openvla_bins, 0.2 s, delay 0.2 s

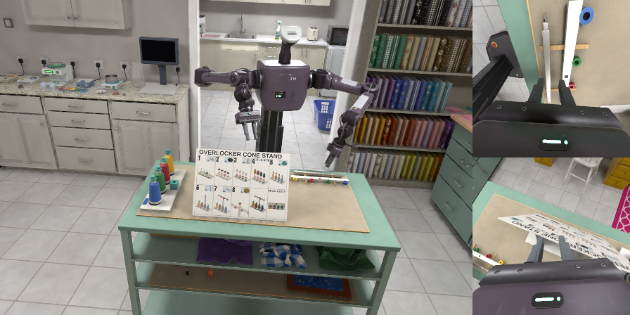R 72 -93 1605, 19 98 -9, -91 15 -38, 30. L 512 35 1940, -33 83 45, -18 41 -89, 30. Base. Camera 1808, 4 -89 -46

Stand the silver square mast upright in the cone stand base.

128 128 128 128 128 128 70 127 136 133 129 125 127 69 128 128 128
